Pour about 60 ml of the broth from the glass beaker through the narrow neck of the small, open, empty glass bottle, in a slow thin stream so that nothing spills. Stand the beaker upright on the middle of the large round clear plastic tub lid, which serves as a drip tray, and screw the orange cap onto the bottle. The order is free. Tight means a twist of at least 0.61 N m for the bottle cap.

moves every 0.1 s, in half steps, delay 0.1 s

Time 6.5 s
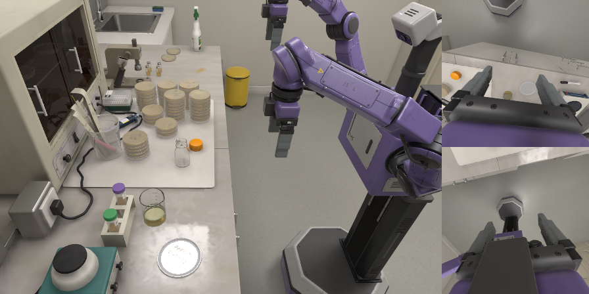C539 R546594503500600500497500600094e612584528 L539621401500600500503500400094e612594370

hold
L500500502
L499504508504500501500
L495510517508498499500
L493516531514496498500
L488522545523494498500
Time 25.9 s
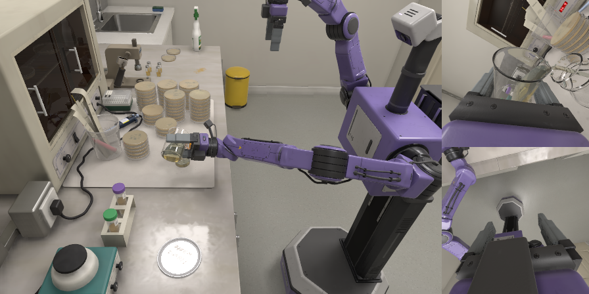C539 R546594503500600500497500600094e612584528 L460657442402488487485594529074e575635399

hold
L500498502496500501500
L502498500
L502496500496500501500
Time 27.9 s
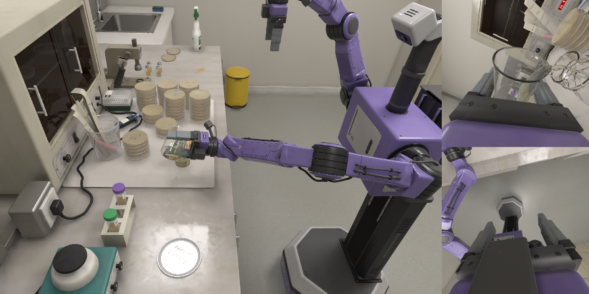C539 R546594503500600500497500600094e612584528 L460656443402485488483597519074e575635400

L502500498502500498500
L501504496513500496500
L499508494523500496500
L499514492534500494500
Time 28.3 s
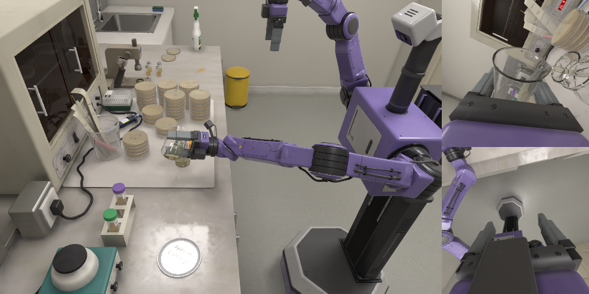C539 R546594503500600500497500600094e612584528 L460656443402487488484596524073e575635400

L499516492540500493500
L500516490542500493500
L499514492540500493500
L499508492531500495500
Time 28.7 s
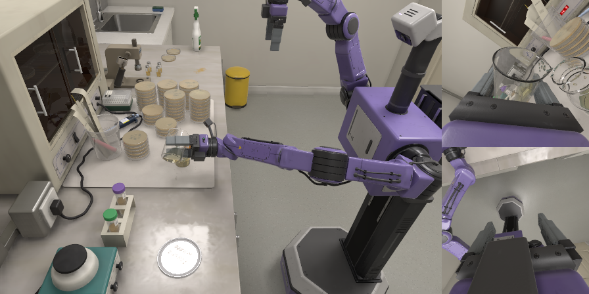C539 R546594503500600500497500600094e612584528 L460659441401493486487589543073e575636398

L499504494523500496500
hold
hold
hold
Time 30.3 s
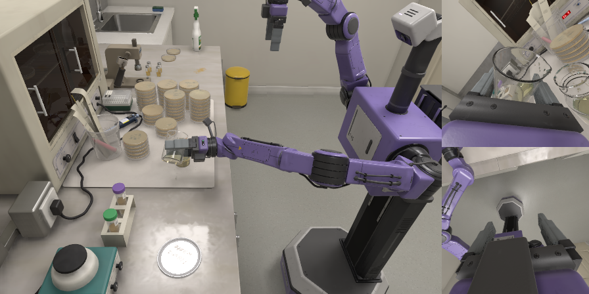C539 R546594503500600500497500600094e612584528 L460660440401497485489583554073e575637396

hold
hold
R502500500500474500500 L502498490504500499500
R502500500500444500500 L504496478511500498500
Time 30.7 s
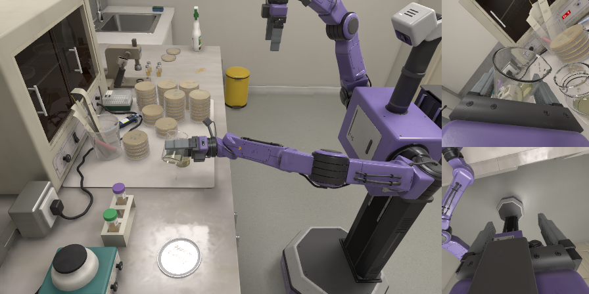C539 R546594503500600500495500600094e612584528 L460660440401497485490583555073e575637396

R502500500500410500500 L506494454521498497500
R500498498500390500500 L510492433529496495500
R500498498500380500500 L512494407538494494500
R500498498500376500500 L515496391542492493500
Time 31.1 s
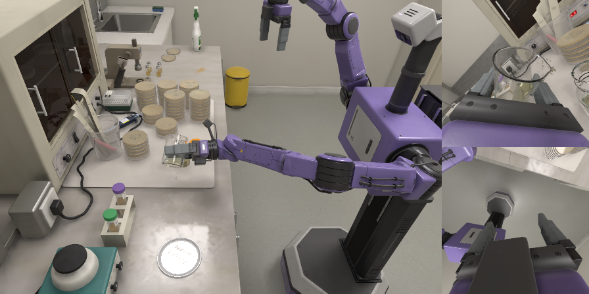C539 R546594503500600500449500586094e612584528 L461659433401501484490576564073e576636390

R502500500500374500500 L517502377546488494500
R502500500500374500500 L518506371545488496500
R502500500500374500500 L518510369545486496500e536514409
R500500500500376500500 L519516367543488497500e540524409
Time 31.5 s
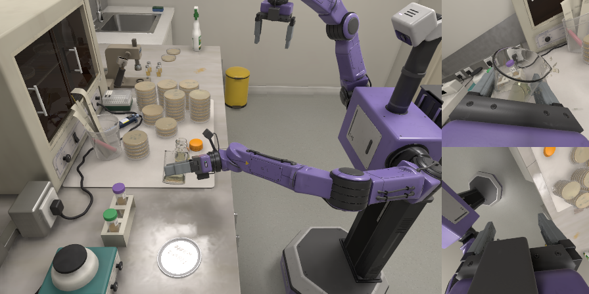C539 R546594503500600500402500520094e612584528 L464660409403510479488554583073e582635371

R500500500500388500500 L519522367543488497500
R498500500500406500500 L516528369543488497500
R494506499500436502500 L515534375545488498500
R486518498499460504500 L516540381545486500500
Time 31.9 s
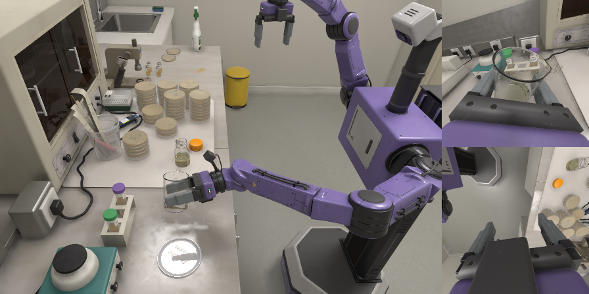C539 R546594502500600500406500466094e612584528 L466664390405517476483535592073e588639360

R471538493499472506500 L517546391544486502500
R453556488499470508500 L515552401540488501500
R436574483498464510500 L512560417535488500500
R426584479498458512500 L510564431526490500500
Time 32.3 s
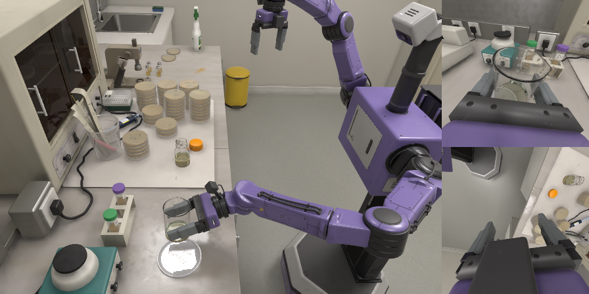C539 R539602501496600499416497446094e608587534 L469673370407524474475508597073e596645349

R421592476500456512500 L506560452516492501500
R417594476500454514500 L503550470508496501500
R415598475502454514500 L503534484
R413598477502454514500 L501522492
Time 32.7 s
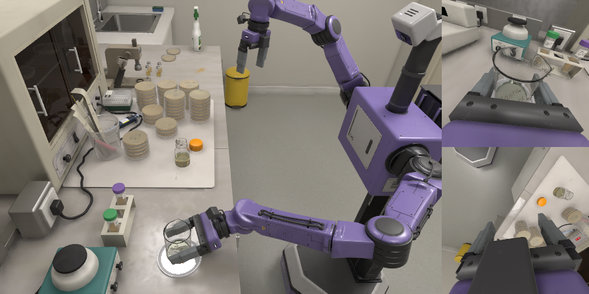C539 R527616497491600498431492428094e602591537 L470681363407526473472500596073e597648348

R413600477504454515500
R413600475504456515500
R415600475504456515500
R415598475506456515500 L502502500500500500500
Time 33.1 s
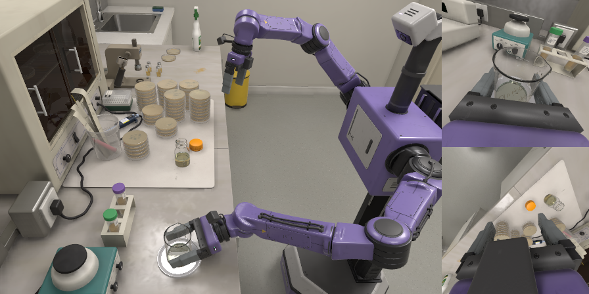C539 R511635492483598496456488411094e590601536 L470683362407526473472500596073e597649348

R419596478506454513500
R422594479508454514500
R428592482508454512500 L500502500
R434588483510454510500
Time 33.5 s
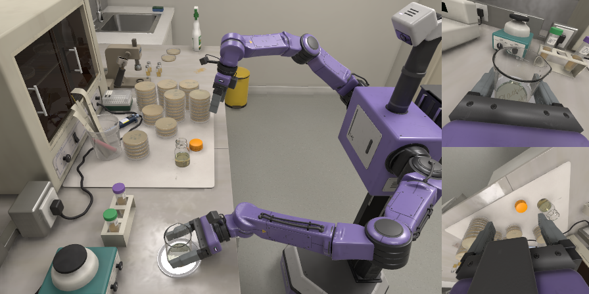C539 R498651488477597494482490402094e582611533 L470683362407526473472500596073e597649348

R440584486511454508500
R447578487511454506500
R457570489511458504500
R467558492511462504500
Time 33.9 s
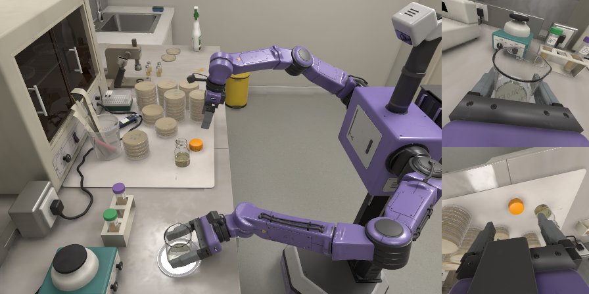C539 R489663486476597493506495400094e578618528 L470683362407526473472500596073e597649348

R479544494510470504500
R487528496506478503500
R494514499
hold
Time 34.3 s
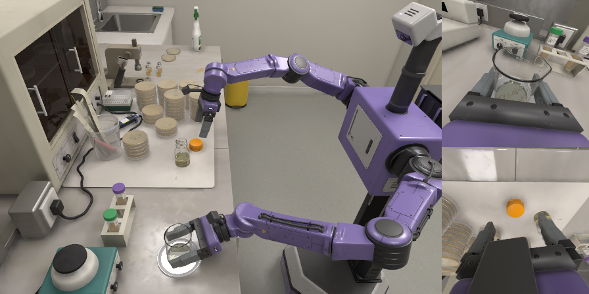C539 R486671485475597494524500403094e575624524 L470683363407526473472500596073e597649348

hold
hold
R498508500 L500502500500500500520
R494518499 L502502500
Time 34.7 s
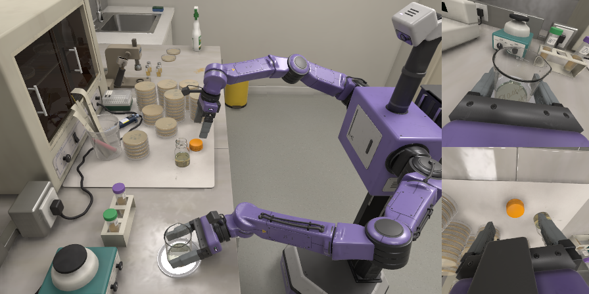C539 R485671485475597494524500403094e575624524 L470683363407526473472500596073e597649348

R490538498 L511498504
R486552498 L527492509
R484564497 L552486517
R485568495 L571480522
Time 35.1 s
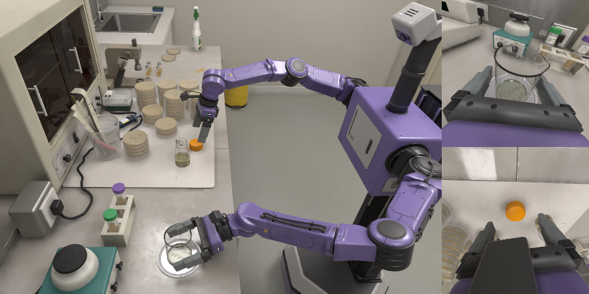C539 R483679485475597494524500403094e573629523 L474683364407526473472500596093e600649346

R487560496 L581478524
R488548498 L581478524
R490532498 L566482519
R494520499 L548488514
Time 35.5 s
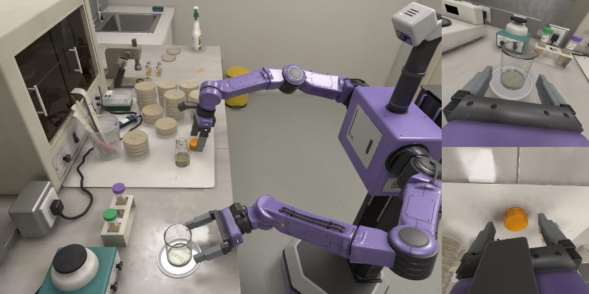C539 R481687484475597494524500403094e572633521 L486680367407526473472500596093e607647341

L525494508
hold
hold
hold
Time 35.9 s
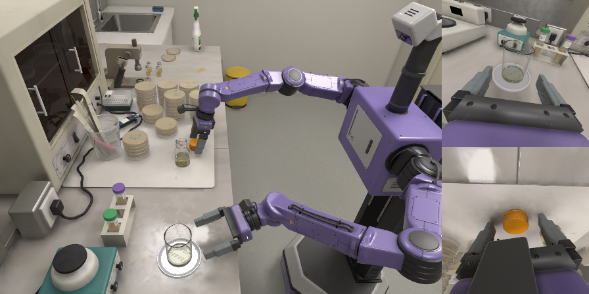C539 R481689484475597494524500403094e572635520 L491679369407526473472500596093e610647339

R500500500500500500460 L500498514500502500500
R500500500500498500460 L499496532500506500500
R500500500500498500460 L497494564500512500500
R500498500500500500460 L496494593500518500500
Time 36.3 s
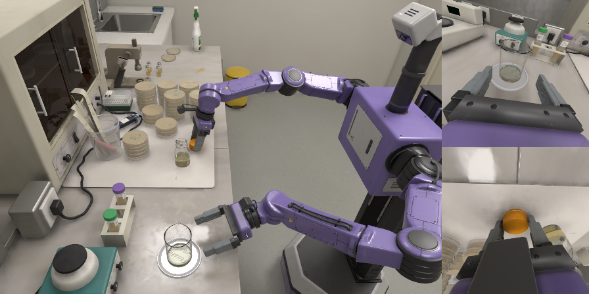C539 R481689484475597494525500403054e572635520 L491678371407526474474500596093e610647339

R500492502500500500490 L494492619500522500500e461500526
R502478500500500500490 L495492633500524500500
R504454501500498500490 L494490641500524500500
R507430497500494500500 L496492643500524500500
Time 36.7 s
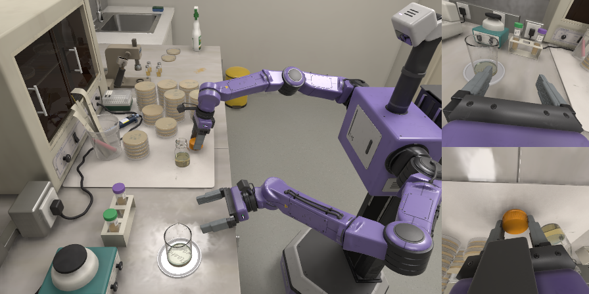C539 R481687484475597494525500403051e572635520 L489677391404526486486500599093e604646343

R511408498500486500500 L496490641500522500500
R517400495500478500500 L496490641500522500500
R524402492500468500500 L496490641500522500500
R530414489500462500500 L496490641500522500500
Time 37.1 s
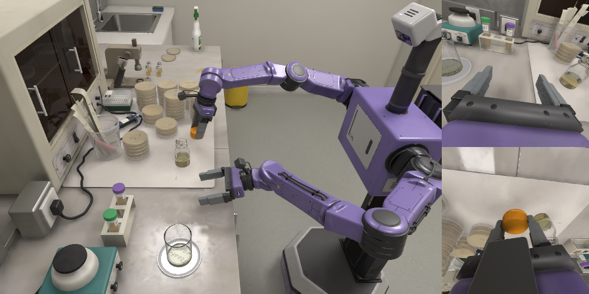C539 R483672483476597492533500406051e573630519 L489676415403526498498500600093e595645351

R536430490500456500500 L496490641500524500500
R540442489500456498500 L496492641500524500500
R545456487500454498500e517458533 L497492633500524500500e459506564
R547464486500454498500 L497492621500524500500
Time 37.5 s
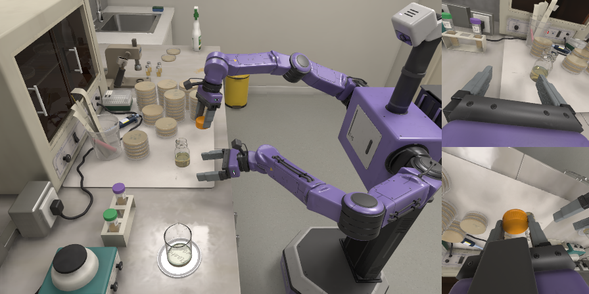C539 R489660482478597486555500417051e576622522 L488674439404526511512500599093e586643362

R551476484500454500500 L498494593500520500500
R553484485498456500500 L499494565502514500500
R553490485498458500500 L500498536
R549492488500462500500
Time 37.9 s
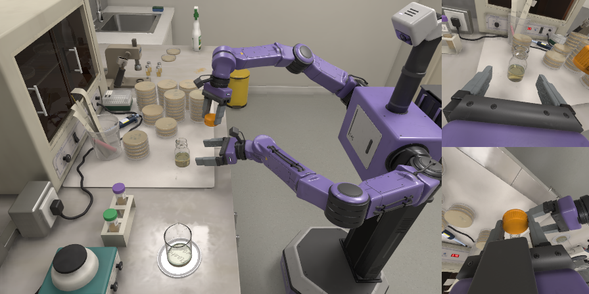C539 R497656479483597481575500434051e579616529 L487673455406526522522500597093e581644371

R538496490500470498500 L501500504500502500500
R528498493500480498500
hold
R507500497500496500500
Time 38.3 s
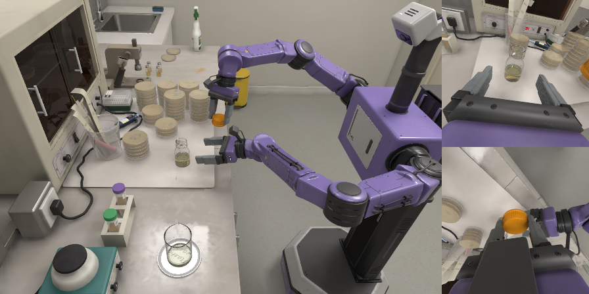C539 R503655477487597478585500448051e580614535 L487673456406526523523500597093e580645372

hold
R500500500
hold
L498500500
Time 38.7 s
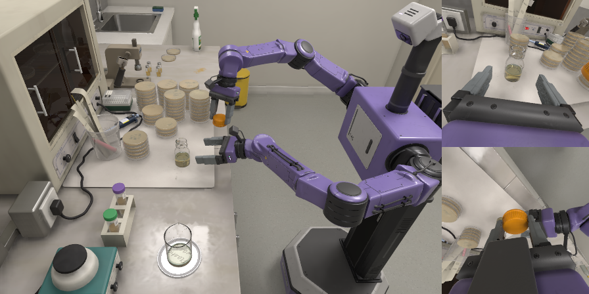C539 R504655477487597478586500449051e581614535 L487673456406526523524500597093e580645372

L492506501
L481516505
L460530509
L438540516
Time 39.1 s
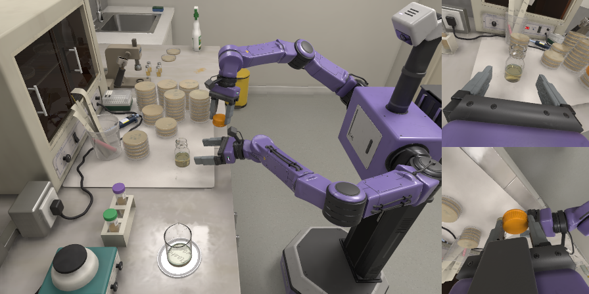C539 R504656477487597478586500449051e581614535 L485675456406526523523500597093e580645372

L420542519
L413538522
L419528521
L432516517
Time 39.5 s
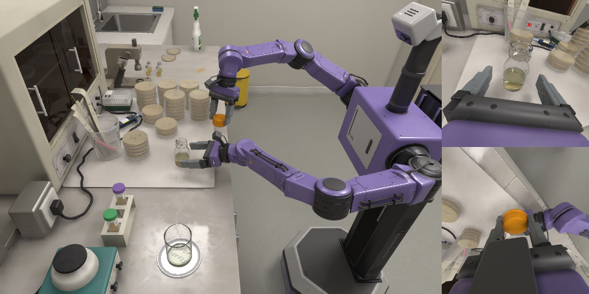C539 R504656477487597478586500449051e581614535 L472681459406526523523500597093e576650381

L453508512
L470502507
L485500504
hold
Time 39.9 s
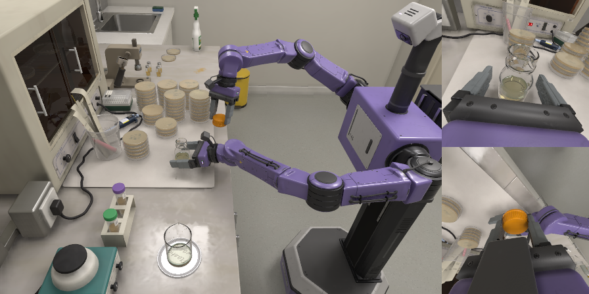C539 R504656477487597478586500449051e581614535 L464683461406526523523500597093e575653391

hold
hold
L502500500500500500460
L502500500500500500460
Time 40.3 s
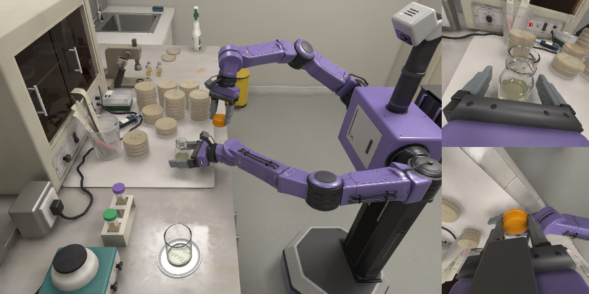C539 R504656477487597478586500449051e581614535 L464683461406526523523500597085e574653391

L500500500500500500460
L500500500500500500460
L500500500500500500490
L500500500500500500490
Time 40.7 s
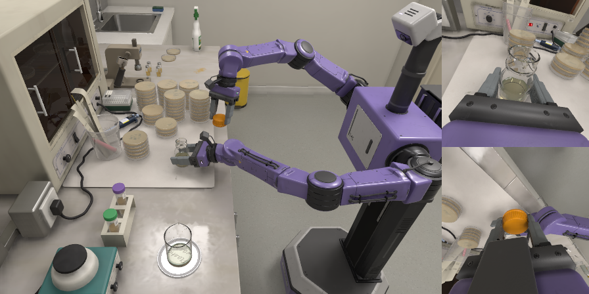C539 R504656477487597478586500449051e581614535 L464683461406526523523500597059e574653391

L502498500500500500490
L513494498
L527488498
L553478497
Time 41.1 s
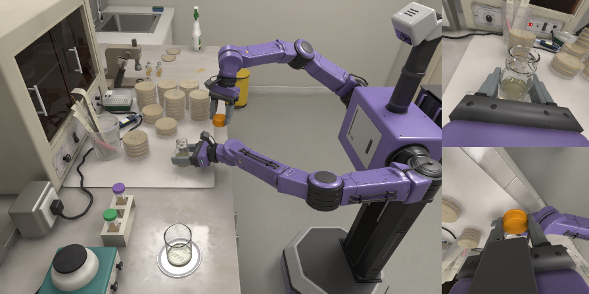C539 R504656477487597478586500449051e581614535 L465683461406526523523500597059e575653390

L579472501
L602472511
L613478527
L610486547
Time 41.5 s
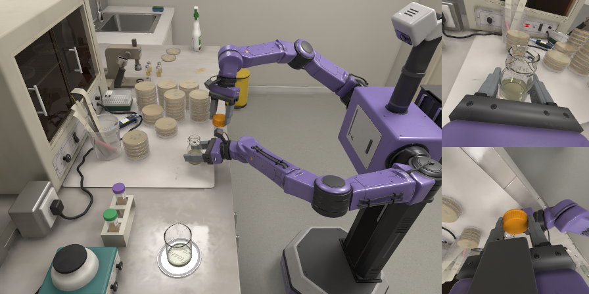C539 R504656477487597478586500449051e581614535 L478679462406526523524500597059e576649383

L601494564
L581498573
L561500573
L539500559
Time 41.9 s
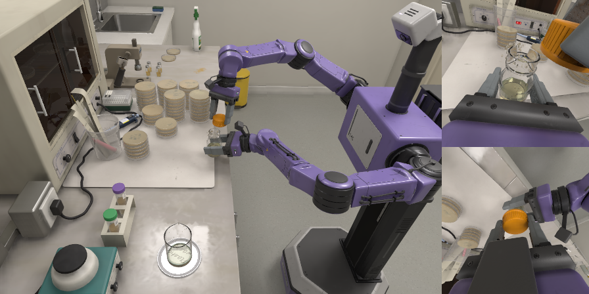C539 R504656477487597478586500449051e581614535 L495678474406526523523500597059e576645385

L522500540
L509500520
hold
L502498502
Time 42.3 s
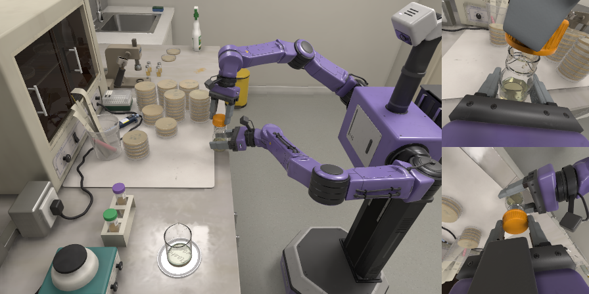C539 R504656477487597478586500449051e581614535 L498678479406526523523500597059e575645389

hold
hold
hold
R502508498
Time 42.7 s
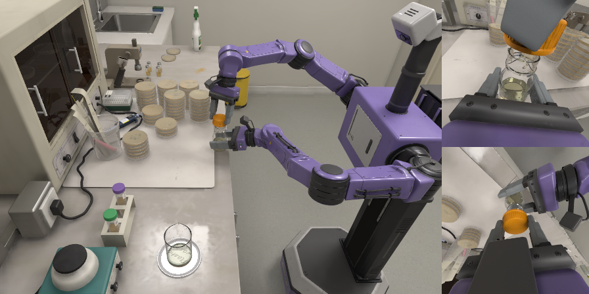C539 R504656477487597478586500449051e581614535 L498678479406526523523500597059e575645389

R503516496
R503528496
R500532500
R500532500
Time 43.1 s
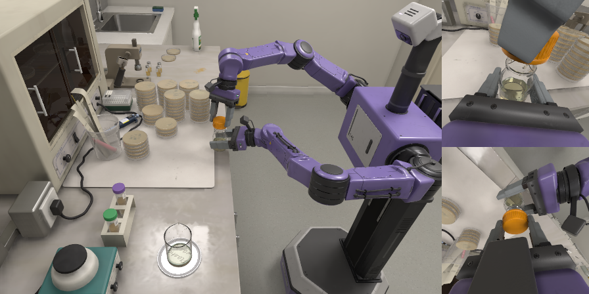C539 R504659477487597478586500449051e580615536 L498678479406526523523500597059e575645389

R500524500
R500516500
R502510500
hold
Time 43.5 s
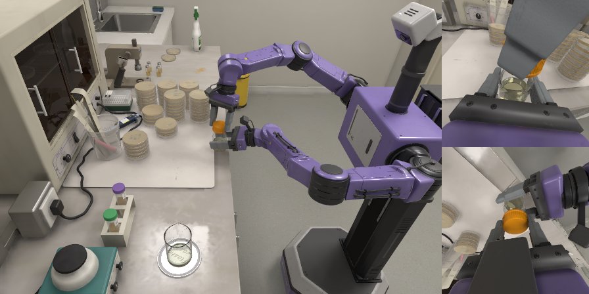C539 R504663477487597478586500449051e580616537 L498678479406526523523500597060e575645389

hold
hold
R500500500500500500519
hold
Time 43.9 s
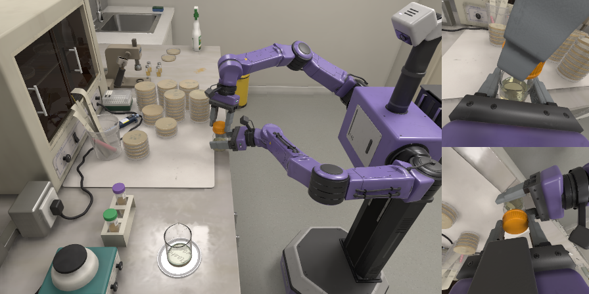C539 R504663477487597478586500449063e580616537 L498678479406526523523500597059e575645389

hold
hold
R500500500502500498500
R500502500514500492500
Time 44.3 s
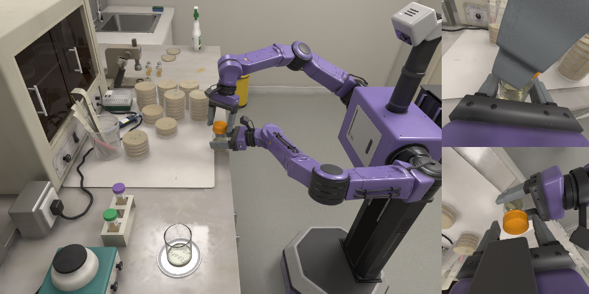C539 R504663477487597478586500449070e580616537 L498678479406526523523500597059e575645389

R502504502525500486500
R502506500534500479500
R502504500536500480500
R502502498525500486500
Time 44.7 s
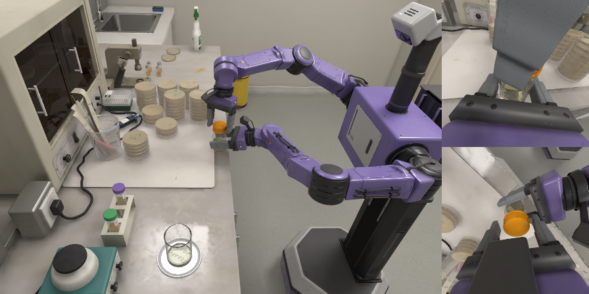C539 R504664477495600491586500449070e578617528 L498678479406526523523500597059e575645389

R502500498514500492500
hold
hold
hold
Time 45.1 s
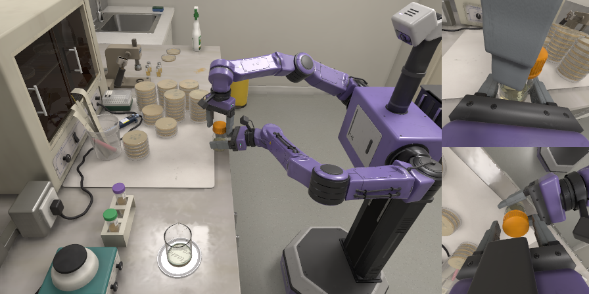C539 R504664477500600500586500449070e577619516 L498678479406526523523500597059e575645389

R502498500500500502460
R502498500500500502460
R502498500500500500460
R500498500500500500490
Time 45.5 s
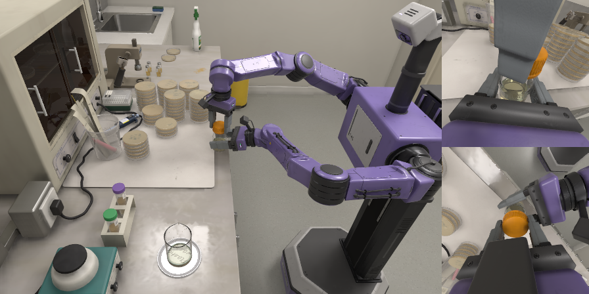C539 R504664477500600500586500449051e578619517 L498678479406526523523500597059e575645389

R500500500500500500490
R500502500500500500490
R500502500500504500500
R500502502500528500500
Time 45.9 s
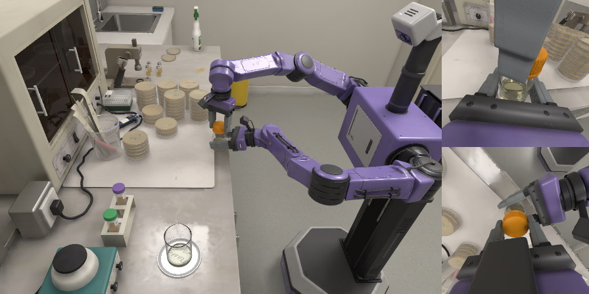C539 R504664477500600500586500449051e578619517 L498678479406526523523500597059e575645389

R500502500500558500500
R500502500500592500500
R502502500502614500500
R502502500500626500500
